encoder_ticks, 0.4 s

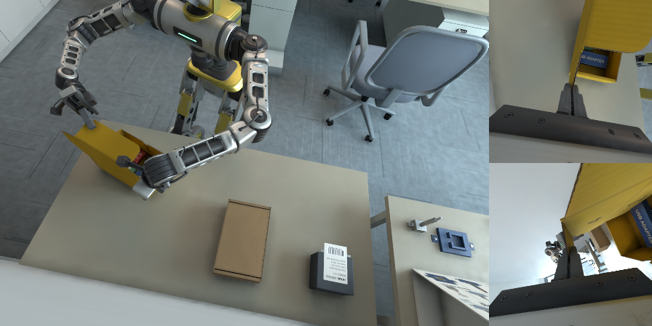R joints 51 52 -54 103 128 -25 41, 522 -79 238, 43 90 -9, -20 0 -98, 2. L joints 89 33 -80 61 106 -85 -62, 576 167 189, 2 -43 -90, -100 0 -2, 2. Torso joints 337. Base. Camera 727 512 916, -45 -16 -88, -49 87 9
2625,2637,1430,3225,3505,1759,2513,2,3059,2426,1142,2743,3256,1078,1338,2,337,0,0,2048

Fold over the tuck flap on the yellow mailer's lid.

2723,2657,1346,3219,3506,1748,2653,0,3058,2424,1142,2743,3257,1078,1338,0,338,0,0,2048
